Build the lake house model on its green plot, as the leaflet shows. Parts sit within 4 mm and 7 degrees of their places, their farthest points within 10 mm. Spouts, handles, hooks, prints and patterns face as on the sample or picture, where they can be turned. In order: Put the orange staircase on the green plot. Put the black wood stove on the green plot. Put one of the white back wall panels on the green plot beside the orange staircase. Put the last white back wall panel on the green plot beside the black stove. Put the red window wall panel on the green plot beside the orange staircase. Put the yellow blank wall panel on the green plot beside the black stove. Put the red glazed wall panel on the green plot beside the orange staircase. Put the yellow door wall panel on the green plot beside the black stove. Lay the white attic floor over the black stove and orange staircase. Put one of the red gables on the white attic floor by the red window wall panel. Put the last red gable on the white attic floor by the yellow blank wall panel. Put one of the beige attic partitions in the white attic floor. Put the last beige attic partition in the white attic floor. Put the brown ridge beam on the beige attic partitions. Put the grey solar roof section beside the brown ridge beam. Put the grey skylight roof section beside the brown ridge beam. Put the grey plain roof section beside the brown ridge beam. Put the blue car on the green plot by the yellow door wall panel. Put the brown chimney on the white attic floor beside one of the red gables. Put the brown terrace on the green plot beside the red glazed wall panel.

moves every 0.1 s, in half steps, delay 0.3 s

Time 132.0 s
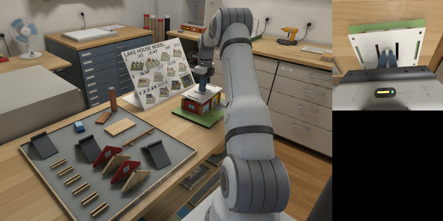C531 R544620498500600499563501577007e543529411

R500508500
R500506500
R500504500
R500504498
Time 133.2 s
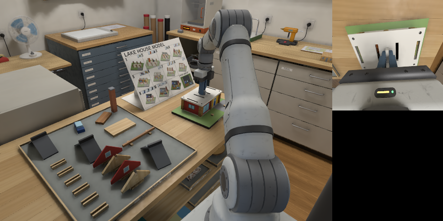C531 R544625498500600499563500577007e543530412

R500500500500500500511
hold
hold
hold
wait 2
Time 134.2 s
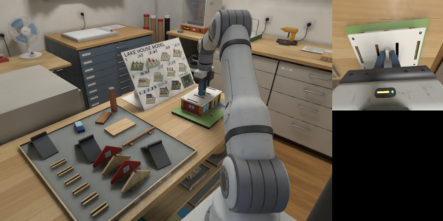C531 R544625498500600499563501577018e543530412

R447464424500532500500
R438486409500536500503
R436500403498538500500
R434502403498540500500
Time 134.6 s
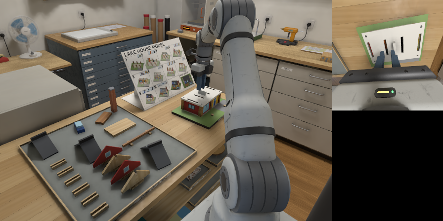C531 R538614489500600500573500568018e540519403

R434502403500540502500
R434502405500540502500
R436502405500540500500
R434502405498540500500
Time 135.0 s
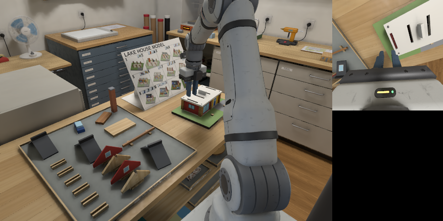C531 R525614469500600500589500545021e535508390

R434504403498540502503
R434502403500540502500
R436502403500540500500
R434502403498540500505
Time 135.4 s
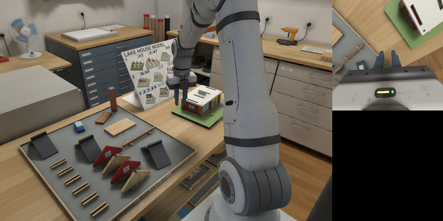C531 R511615450500600500598500518021e531501377

R434504405498540502500
R434504405500540502500
R434502405500540500500
R434502403498540500500
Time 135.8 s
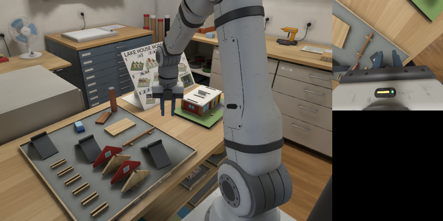C531 R498616430500600500600500490026e527496366

R434502403498540502500
R434502403498540502503
R434502403498540502500
R434506407500540500500
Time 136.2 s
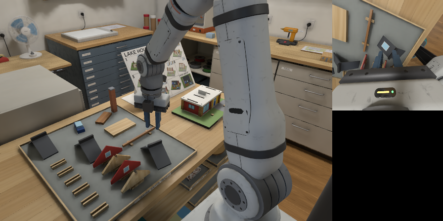C531 R485616410501600500593499463026e525494356

R438514411500536500500
R446524421498532502500
R464530446498522502500
R481530475498512502500
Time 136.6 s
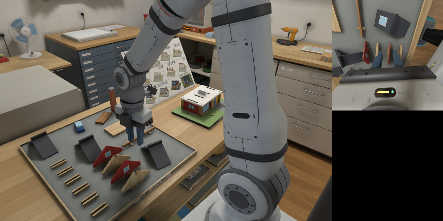C531 R472618391501600501579499439029e521493349

R492520494
hold
R500500500500500500500
hold
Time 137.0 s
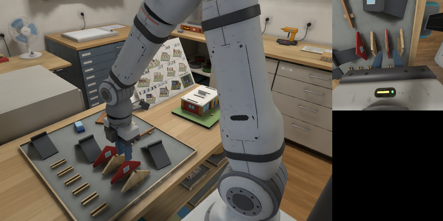C531 R467623384500600500572499431029e517494349

R500500500
R500502500
R500514500
R498528500
R498544500
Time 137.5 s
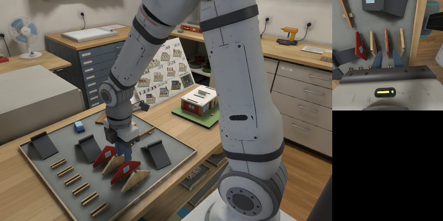C531 R467623384500600500572500431029e516494349

R500550500
R502544500
R500530500
R500514500
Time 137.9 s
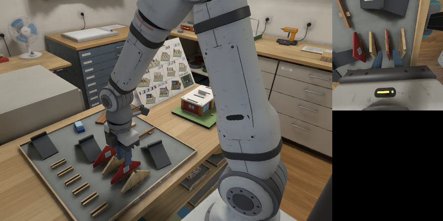C531 R467630384500600499572499431029e511497353

hold
hold
R500500500500500500471
hold
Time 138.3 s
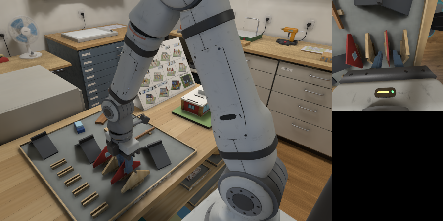C531 R467635384500600500572499431029e508498355

hold
hold
hold
hold
hold
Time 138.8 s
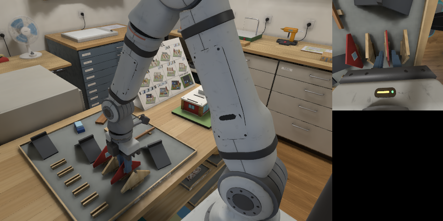C531 R467635384500600500572499431013e508498355

hold
R500478500500502500500
R502454502500506500500
R508424510500518500500
R515412521500532500500
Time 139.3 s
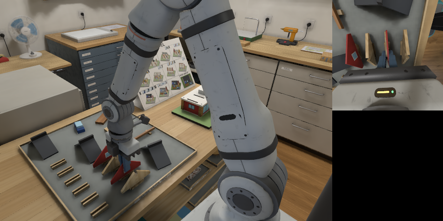C531 R467635384500600500572499431007e509498355

R528422543500538500500
R541444564500540500500
R552464582500540498500
R560476593500540498500
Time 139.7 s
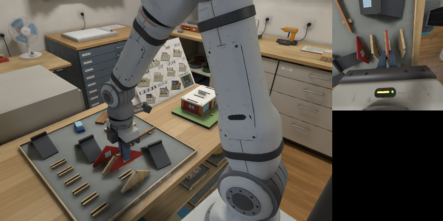C531 R469620387500600500561500421007e520493349

R564486597500538498500
R566492599500536500500
R566494599502536500500
R566494599502536498500
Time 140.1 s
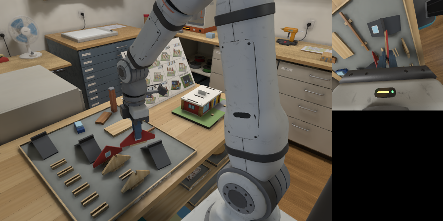C531 R480613403500600499536499407007e525493353

R566494599502536498500
R565494601500534498500
R565494601500534498500
R564496599502536498500
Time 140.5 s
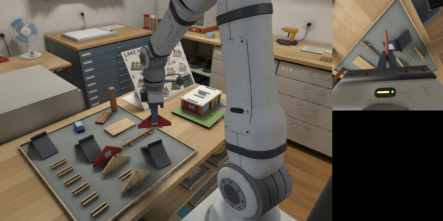C531 R493611423500600499511499401007e527495361

R564496599502536500500
R564494599502536500500
R566494599500536500500
R564494597500536498500
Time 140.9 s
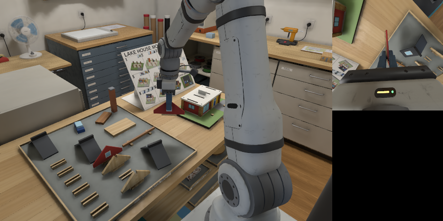C531 R506610443500600499486499401007e530499373

R564494597502536498500
R564496597502536500500
R558508587502536500500
R549522572500534500500
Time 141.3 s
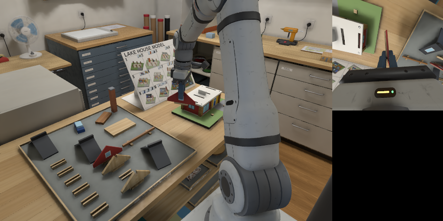C531 R519609464500600499462499408007e534506386

R530532545500526498500
R513530521500516500500
R502520504
R500506500502502500500
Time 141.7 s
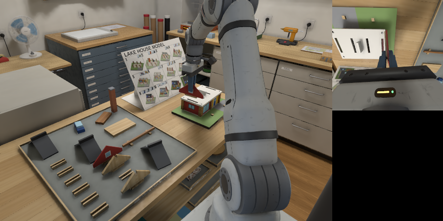C531 R529610479500600499442499418007e537512395

R500500500
hold
hold
R500504500
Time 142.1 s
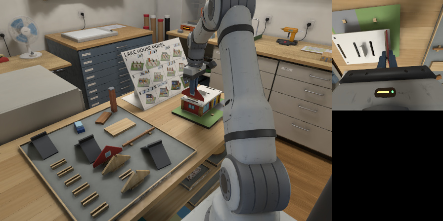C531 R531615482500600499436500423007e537515399

R500508498
R500512498
R500508498
R500506500
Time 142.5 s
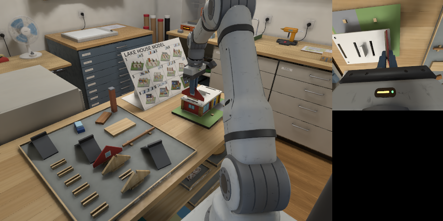C531 R531615482500600500436500423007e537515399

R500504500
R500506500
R500508498
R500510500
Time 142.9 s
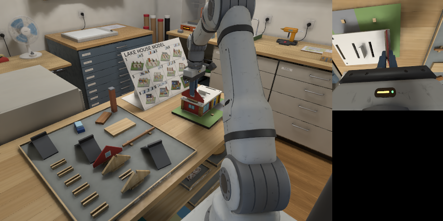C531 R531617481500600500436500423007e537516399

R500510500
R500512500
R500512500
R500510500
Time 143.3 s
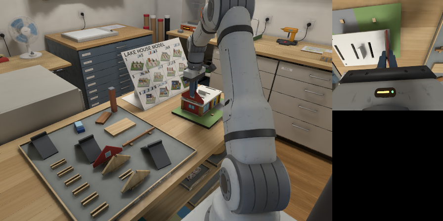C531 R531618481500600500436500423007e537516400

hold
hold
R500504500
R500500500500500500511
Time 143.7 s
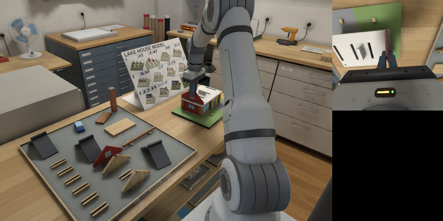C531 R531619481500600500436500423007e537516400

R500498500
hold
hold
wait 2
R500480500
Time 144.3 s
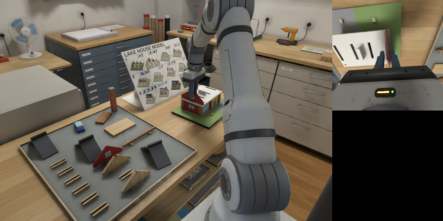C531 R531619481500600500436500423018e537516400

R500458498
R496436496500494500500
R489432487500484500500
R467450468500474500500
R444472445500466500503
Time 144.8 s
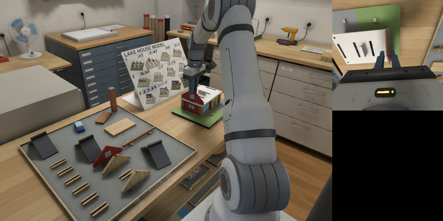C531 R531612481500600500437500422018e537514397

R425494429498460500500
R419506422500460500500
R418514420500460500500
R416514418500460500500
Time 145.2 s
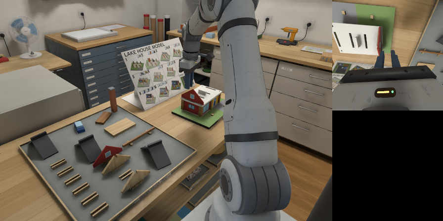C531 R521605472500600500456500410021e534507388

R414514418498460500500
R416514418498460500503
R418514420498462502500
R416514418500462502500
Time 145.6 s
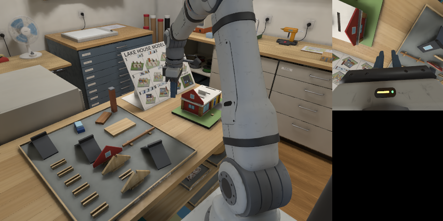C531 R503608455501600500483500401021e527502379

R416514418500460500500
R416514418500460500500
R416514420498460500500
R416514420498462502503
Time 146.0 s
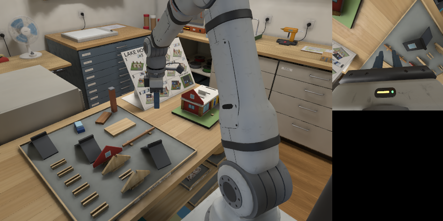C531 R489611441500600500508500400024e523500373

R416514418498462502500
R416514418500460502505
R418514418500460500500
R419518422498460500500
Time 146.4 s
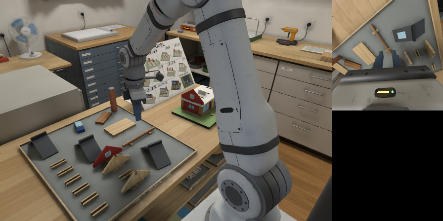C531 R471613424501600500535499406025e517499366

R429526431498462500500
R440534445498466502500
R464534464500474502500
R483530483500482502500
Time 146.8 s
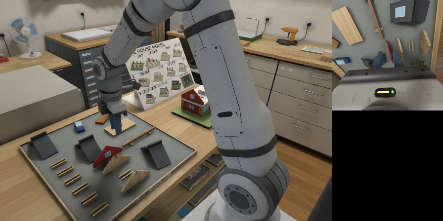C531 R453618407501600500562499422029e507500361

R496516496
R500506500
hold
hold
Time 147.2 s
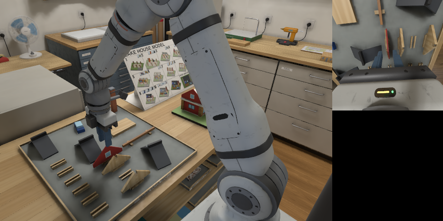C531 R448624402500600500573499431029e503502361

R500512500
R500528500
R500544500
R500548500
R502542500
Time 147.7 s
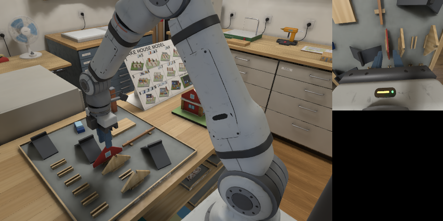C531 R448625402500600499573500431029e502502361

R500530500
R500514500
hold
hold
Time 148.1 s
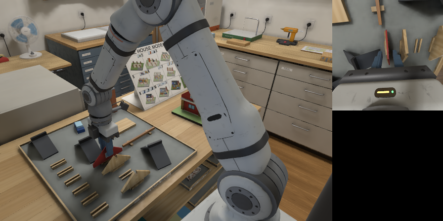C531 R448635402500600499573499431029e497506365

R500500500500500500471
R500500500
hold
hold
hold
